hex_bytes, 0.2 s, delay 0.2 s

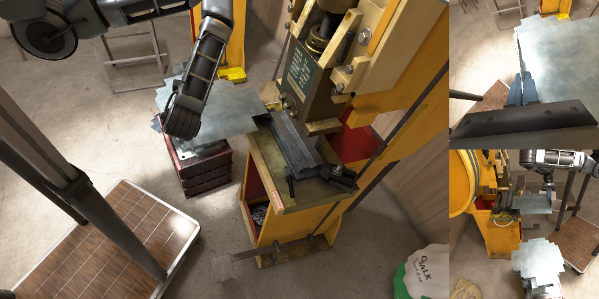R -153 539 552, -24 63 74, 95 1 30, 5. Camera 1373, -1 79 62, 100 1 0

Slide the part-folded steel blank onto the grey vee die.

69C8D96A67DD7FE811FFF
